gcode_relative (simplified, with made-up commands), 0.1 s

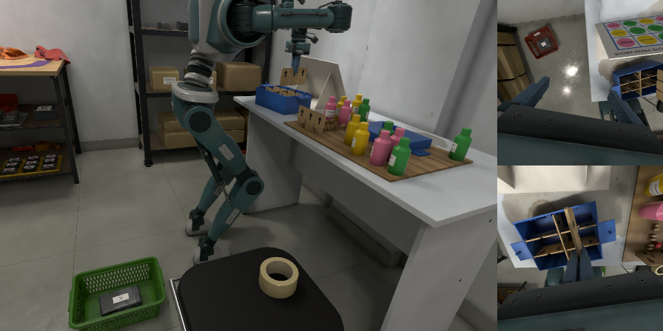R 371 -19 937, 0 1 -100, 28 -96 -1, 3. L 482 351 1108, 1 0 -100, -26 -97 0, 110. Base. Camera -321 -1284 1119, 33 84 -43, 94 -34 7

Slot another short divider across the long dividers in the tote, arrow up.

T1 G91 G1 X-0.2 Y0.7 Z-9.8 A0.0 B0.0 C0.0 S0.0
